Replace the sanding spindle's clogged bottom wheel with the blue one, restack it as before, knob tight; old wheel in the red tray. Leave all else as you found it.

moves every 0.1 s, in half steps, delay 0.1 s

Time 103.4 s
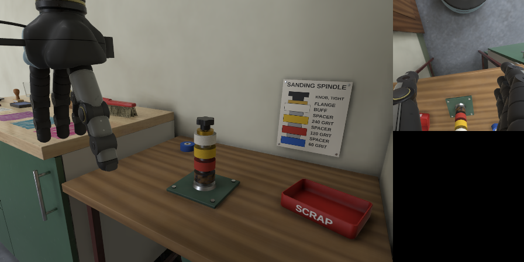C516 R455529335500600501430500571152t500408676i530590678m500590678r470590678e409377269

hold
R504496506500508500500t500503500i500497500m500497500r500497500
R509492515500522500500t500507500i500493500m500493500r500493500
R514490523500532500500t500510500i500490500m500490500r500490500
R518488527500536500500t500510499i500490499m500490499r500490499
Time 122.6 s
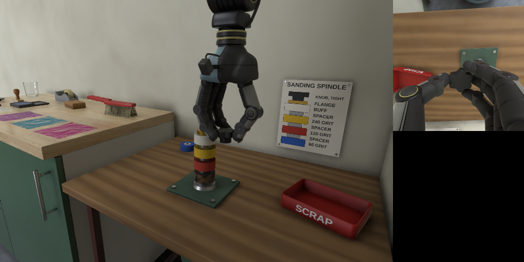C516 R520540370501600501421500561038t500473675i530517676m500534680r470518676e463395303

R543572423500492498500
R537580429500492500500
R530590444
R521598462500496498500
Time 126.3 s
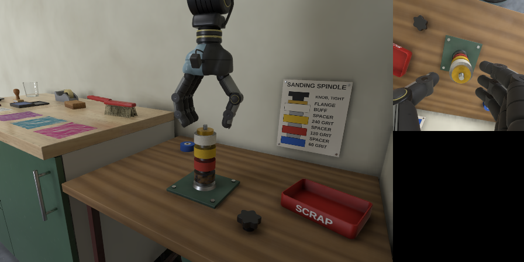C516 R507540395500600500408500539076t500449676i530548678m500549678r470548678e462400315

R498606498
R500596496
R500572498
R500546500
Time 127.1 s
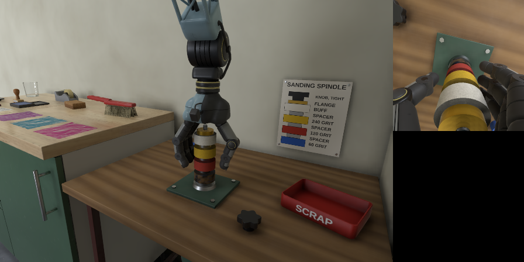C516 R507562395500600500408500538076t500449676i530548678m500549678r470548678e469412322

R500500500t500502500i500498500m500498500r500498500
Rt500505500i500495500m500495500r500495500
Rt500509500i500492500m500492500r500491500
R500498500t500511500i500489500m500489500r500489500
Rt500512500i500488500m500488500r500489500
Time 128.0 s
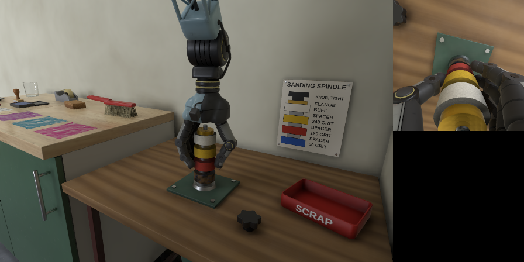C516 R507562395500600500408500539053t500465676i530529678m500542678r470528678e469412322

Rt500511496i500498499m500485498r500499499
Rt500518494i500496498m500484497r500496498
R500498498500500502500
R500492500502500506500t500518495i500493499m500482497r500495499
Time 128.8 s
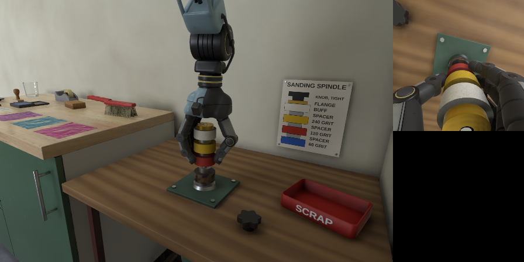C516 R507556395497600501408497539050t500467675i530527677m500540679r470525676e469409319

R500428500
R500428500
R500426500
R498426500
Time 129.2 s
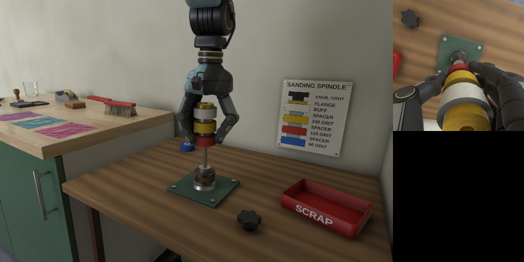C516 R507541395498600501408497538050t500467675i530527677m500540679r470525677e464401314

R498426500
R494432500
R484446501500498500500
R472464502500496500500
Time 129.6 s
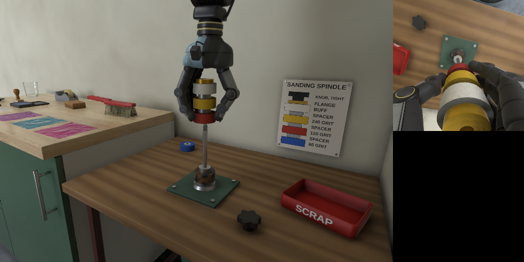C516 R505528395498600502408497538050t500467675i530527677m500540679r470525677e459394311

R456492501
R442514502498496500500
R428534503498494500500
R418544504500492502500
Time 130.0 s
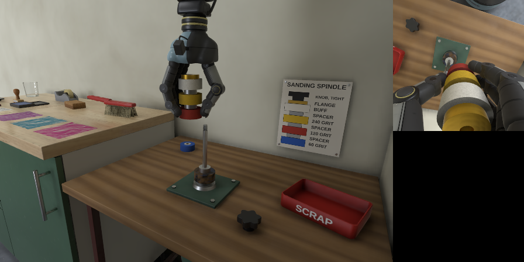C516 R494530396498600501406498535050t500467675i530527677m500540679r470525677e455391312

R412552502500492502500
R410554502500492500500
R408554504500492500500
R408554504500492500500
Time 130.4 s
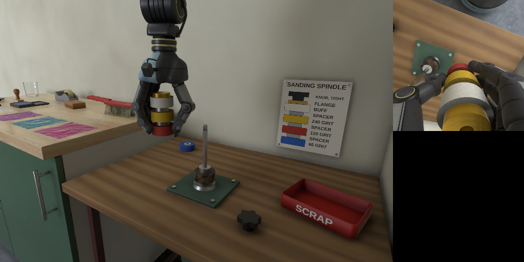C516 R474542397497600501404497529050t500467675i530527677m500540679r470525677e451391318

R416562502500494500500
R424572501500494500500
R442584500500494502500
R458586501
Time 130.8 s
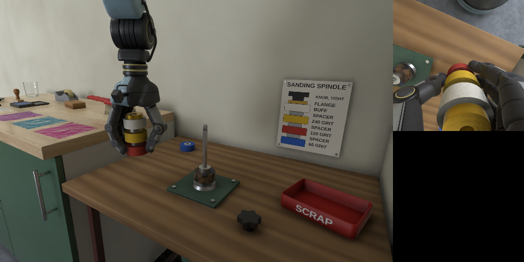C516 R458557397497600500403497525050t500467675i530527677m500540679r470525677e449396329

R478578500
R490564501
R498546500
R500532498
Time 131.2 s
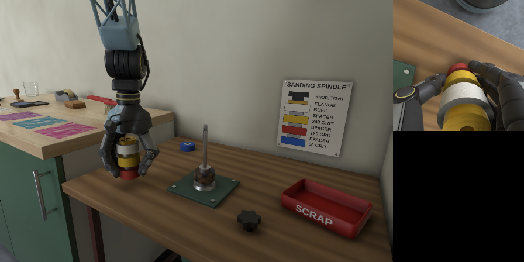C516 R455572398497600500403497524050t500467675i530527677m500540679r470525677e451405337

R500514500
hold
hold
hold
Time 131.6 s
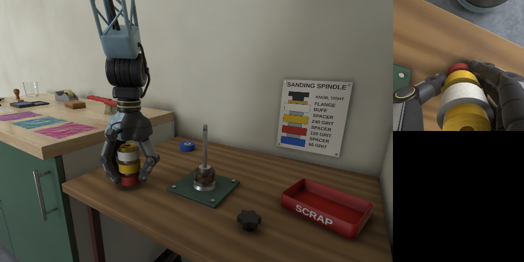C516 R455574398497600501403497524050t500467675i530527677m500540679r470525677e452406338

R500506500
R500514500
R500516498
R500512498
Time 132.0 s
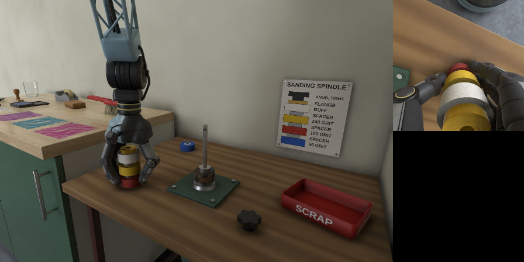C516 R455577398497600500403497524050t500467675i530527677m500540679r470525677e452408340

hold
hold
hold
R498500500t500513496i500496498m500485497r500498499
Rt500504499i500499499m500495499r500499500
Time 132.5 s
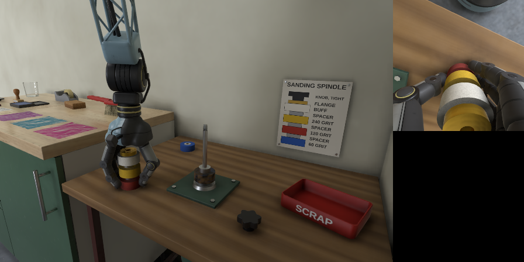C516 R455578398497600501403497524050t500467675i530527677m500540679r470525676e452408340

Rt500499500i500501500m500501500r500501500
hold
Rt500499500i500501500m500501500r500501500
Ri500501500r500502500
Rt500497500i500504500m500503500r500504500
R500498500t500493500i500511501m500507500r500511501
R500480500t500488500i500518500m500509499r500516501
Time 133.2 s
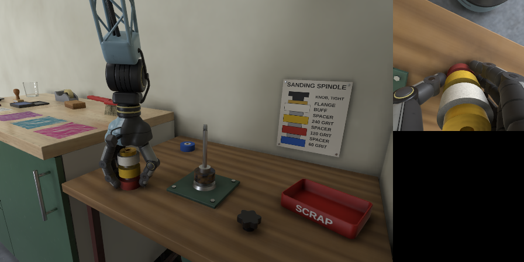C516 R455578398497600501403497524057t500464675i530530677m500544679r470529677e452408340

R500456500t500487500i500516500m500510499r500516501
R500424500i500511500r500512500
R500400500m500503500
R500388500m500500501r500504500
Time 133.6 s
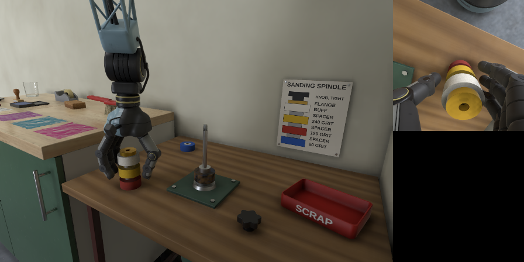C516 R455566398497600501403497524079t500451675i530547678m500554678r470546678e449399332

R502388500m500498500
R516390499504498500500m500497500
R534396498510496499500
R556414494516496501500m500497500
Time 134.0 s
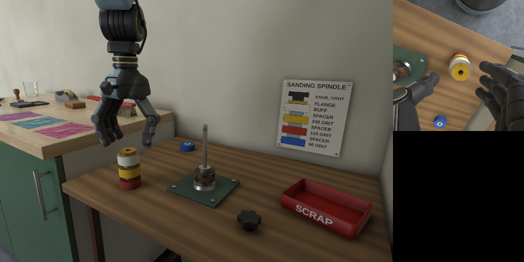C516 R457542398498600503403497523079t500450675i530548678m500552678r470548678e444386318

R576436493522496500500m500497500
R590462492526494498500m500497500
R594482492530494498500e543504429
R598494493532494498500e548514435
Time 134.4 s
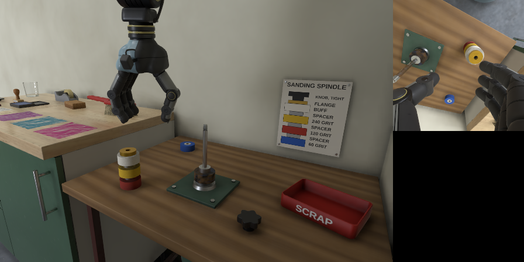C516 R473530396499598519402495519076t500450675i530548678m500549678r470548678e450383301

R606500493534492498500e554522434
R606502491534492498500e561532432
R600502491532494498500e571544423
R584504492528496498500e571550423
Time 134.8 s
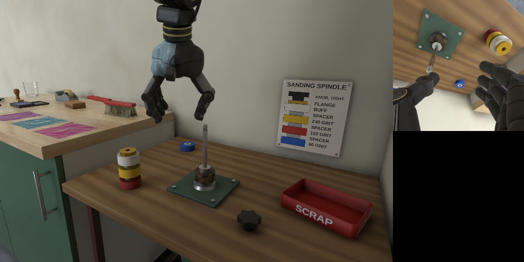C516 R495530395499591541401493512076t500450675i530548678m500549678r470548678e462390287

R556512494520496499500e558548440
R532516498512498497500e542538463
R512512501
hold
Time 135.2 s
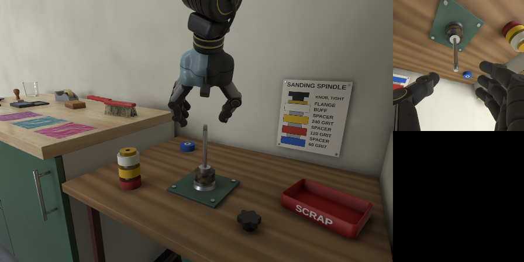C516 R506532394499586552401494509076t500450675i530548678m500549678r470548678e471397278

hold
hold
hold
Rt500496502i500506501m500503501r500505501
Rt500485504i500526502m500513502r500525502
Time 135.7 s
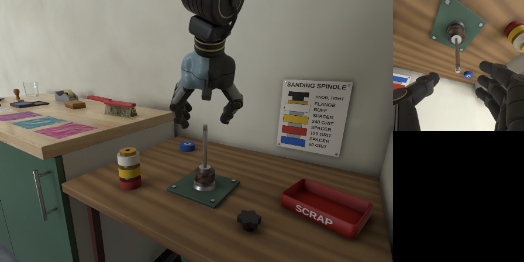C516 R506532394499585552401494509076t500450675i530548678m500549678r470549678e471397278

Rt500474504i500547497m500527502r500547497
Rt500465500i500565481m500531500r500565481
Rt500469497i500544484m500528498r500544484
Rt500482496i500523486m500517497r500523487
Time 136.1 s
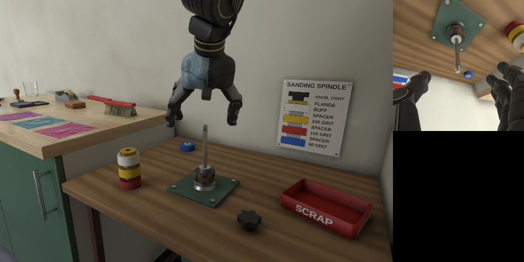C516 R506532394499585552401494509134t500420679i530606671m500578680r470606671e471397278

Rt500491497i500510491r500511491
Rt500497498i500509492r500505495
Rt500498499r500508493
R500512500t500503500m500496500
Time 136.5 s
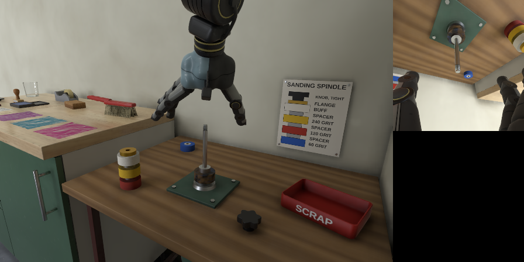C516 R506532394499585552401494509152t500408676i530623658m500590678r470618663e471397278

R500528500t500506500m500493500
R500546500t500510500m500490500
R500554500t500510500m500490500
R500560500t500510500m500490500
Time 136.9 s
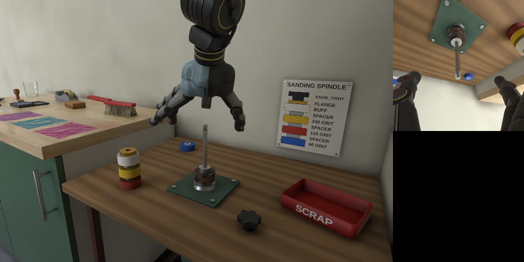C516 R506539394499585552401494509141t500416676i530625657m500581678r470621660e475402280

R500560500t500508500m500490500
R502560498t500507499m500489499
R500560500500500500500t500506499m500489499
R500560500t500506499m500489500
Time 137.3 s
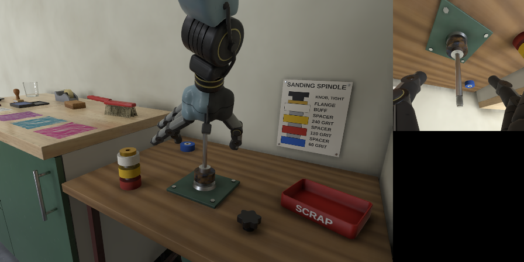C516 R506552394499585552401493509118t500426676i530625657m500567678r470621660e481410284

R500560500t500507500m500489501
R500556500t500508500m500489501
R500554498t500509500m500488500
R500546500t500509500m500490500
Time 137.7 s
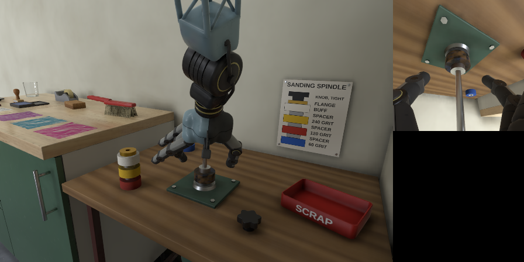C516 R506565394499585552401493509098t500433676i530625657m500554679r470621660e486419287

R500534500t500509500m500496500
R500520500t500509500m500497500
R500508498t500509500
Rt500509500
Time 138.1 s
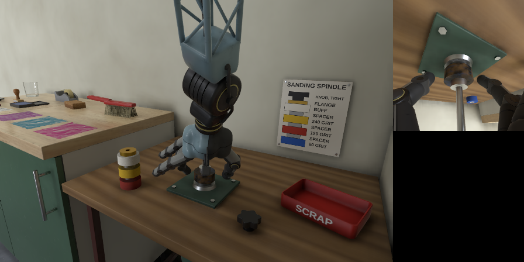C516 R506571394499585552401493509081t500443676i530625657m500548678r470622660e488422288

Rt500501500i500499501m500494499
Rt500500499i500500501m500499500
R500498500t500502500m500497500
R500494502t500506500m500496500
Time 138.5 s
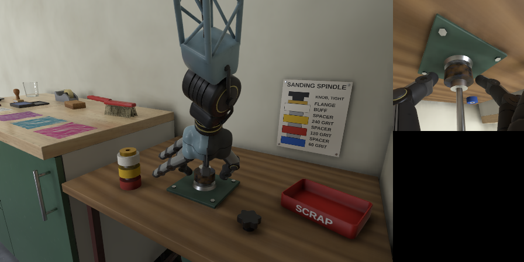C516 R506571394499585552401493509074t500447676i530625657m500544678r470622660e488422288

Rt500510500m500492500
Rt500512500i500501499m500489500
Rt500512500m500488500
Rt500512500m500501500
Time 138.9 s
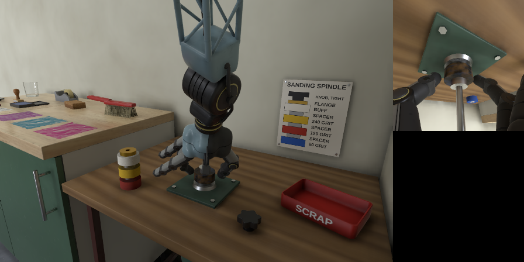C516 R506570394499585552401493509057t500457676i530623659m500537678r470622660e487422288

Rt500504500m500498499
R500500500t500505499i500500499m500488497r500501499
Rt500508497i500496503m500477494r500498502
Rt500513497i500493506m500473493r500494505
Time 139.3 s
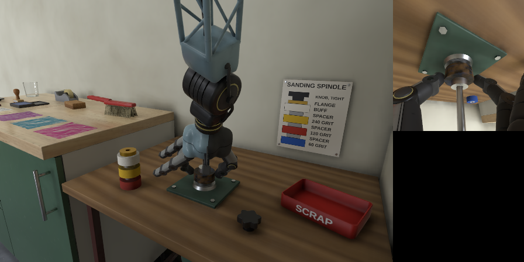C516 R506570394499585552401493509053t500460676i530621660m500537678r470621660e487422288

R500490500t500514496i500493505m500476493r500492506
R500474500t500515497i500495504m500476494r500491507
R500450500i500495503r500493505
R500432500i500494504r500493504
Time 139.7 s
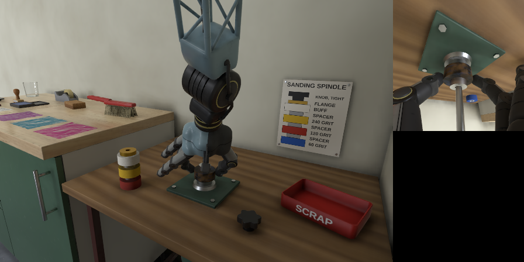C516 R506567394499585552401493509052t500460676i530612668m500535678r470613667e485418287

R502418500r500497502e467444480
R500412500i500494503r500495503e464444478
R500410500500500502500m500476493r500494503e464446476
R500412498i500496502r500496502
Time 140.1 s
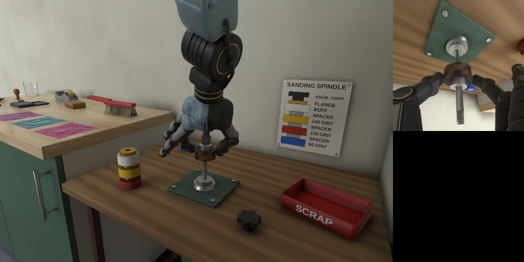C516 R506550394499585552401494509052t500460676i530604672m500535678r470606671e478406282

R500412500i500494503r500496502
R502412500i500494503r500495502
R512424497500500500500
R523444490500504500500i500496501r500496502
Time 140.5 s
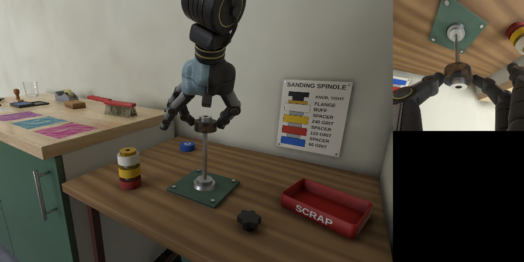C516 R506531394499585552401493509052t500460676i530598675m500535678r470599674e470396277

R541476485500506502500i500497501r500496502
R559504478500508500500
R574530471500510500500
R584542468500514500500
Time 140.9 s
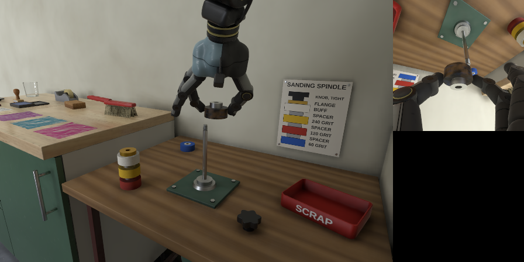C516 R516528390502586552401493514052t500460676i530595676m500535678r470595676e472398274

R586550466500514500500
R588550466500514500500
R588550466502514498500
R588550466500514498500
